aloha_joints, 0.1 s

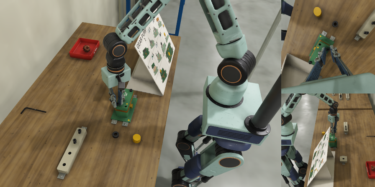R joints 25 32 46 114 -31 46 -96, 460 93 102, 1 1 -100, 71 71 1, 19. Torso joints 409. Base. Camera 254 703 822, 12 -68 -72, -98 -21 3
[0.442, 0.551, 0.805, 1.993, -0.545, 0.811, -1.681, 0.13, 0.409, 0.000, 0.000, 0.000]

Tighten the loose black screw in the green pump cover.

[0.519, 0.599, 0.909, 1.991, -0.626, 0.847, -2.064, 0.13, 0.409, 0.000, 0.000, 0.000]
